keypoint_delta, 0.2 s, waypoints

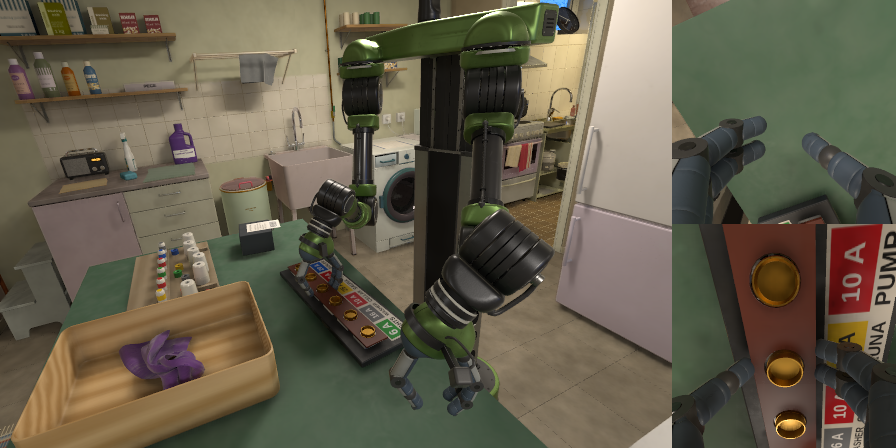R -73 489 772, 3 100 -6, 86 0 51, 49, tips 0 -33 145, 12 33 147, -12 33 147. L 106 416 356, 0 100 0, -100 0 2, 30, tips 0 24 145, 12 -23 147, -12 -23 147. Base. Camera 529, -3 38 93, 100 7 0

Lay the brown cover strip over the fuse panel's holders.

R500500500504499502496499498t500498500i500501500m500501500 L500500500500500500500500500t500500501i500500500m500500500 B500500500
